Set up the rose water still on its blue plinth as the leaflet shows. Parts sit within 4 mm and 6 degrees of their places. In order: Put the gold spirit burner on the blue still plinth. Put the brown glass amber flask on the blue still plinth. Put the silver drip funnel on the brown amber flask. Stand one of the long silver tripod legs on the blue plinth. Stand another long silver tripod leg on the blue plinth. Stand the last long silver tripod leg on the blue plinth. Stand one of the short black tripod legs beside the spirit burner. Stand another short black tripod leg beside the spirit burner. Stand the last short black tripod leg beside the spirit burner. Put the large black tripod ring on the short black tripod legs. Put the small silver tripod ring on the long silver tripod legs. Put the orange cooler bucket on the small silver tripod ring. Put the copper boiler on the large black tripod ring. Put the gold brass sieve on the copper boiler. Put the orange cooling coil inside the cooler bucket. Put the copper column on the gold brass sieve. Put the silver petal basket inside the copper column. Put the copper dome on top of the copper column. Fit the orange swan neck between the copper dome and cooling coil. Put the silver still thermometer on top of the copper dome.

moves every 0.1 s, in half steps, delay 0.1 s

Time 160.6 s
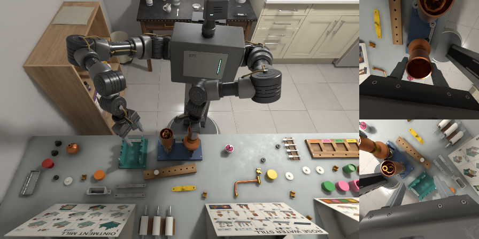C557 R455689349523596487452500412073e404620410 L521714371500600500498500600057e578622367

hold
L502506502
L502514502500500502500
L500516502
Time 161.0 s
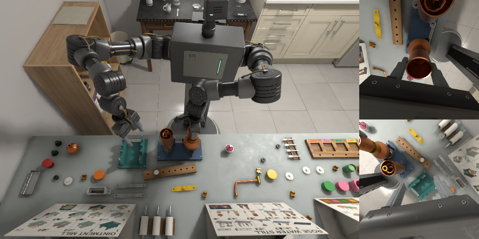C557 R455689349523596487452500412073e404620410 L521715371500600500498500600057e577622367

L500514500
L500514500
L500512500
L500506500
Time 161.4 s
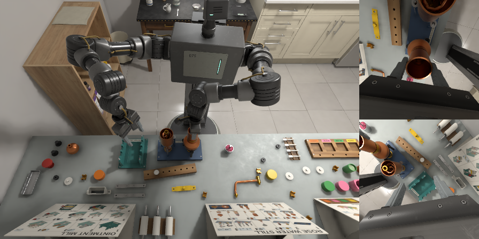C557 R455689349523596487452500412073e404620410 L521718372499600500498500600057e577625366

hold
hold
L500500502500500500515
hold
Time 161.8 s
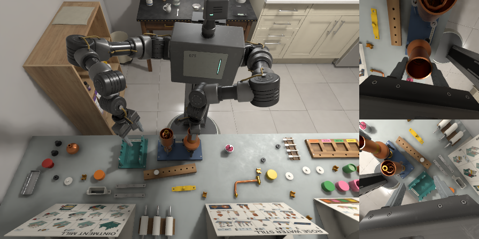C557 R455689349523596487452500412073e404620410 L521719372499600500498500600057e577625365

hold
hold
R488506502500504500497 L500488500
R467516508500508500500 L500466500
